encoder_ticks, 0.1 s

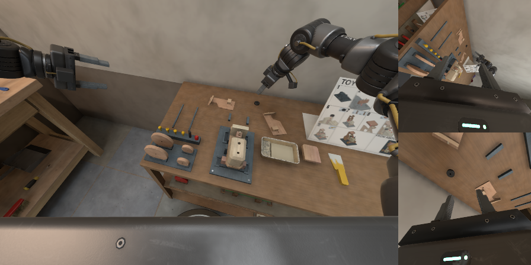R joints 95 30 -105 58 -63 10 76, 721 -318 939, 29 15 -95, -70 71 -10, 53. L joints 104 73 -96 109 -37 25 -8, 558 317 1122, 43 -75 -51, 25 -44 86, 71. Torso joints 725. Base. Head 0 55. Camera 122 0 1410, 57 0 -82, 0 -100 0
3134,2391,851,2707,1336,2158,2909,53,3229,2884,957,3283,1632,2331,1955,71,725,0,0,2048,2047,2673

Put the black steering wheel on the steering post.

3094,2400,896,2663,1381,2109,3013,53,3230,2884,957,3283,1632,2331,1956,71,725,0,0,2048,2046,2673
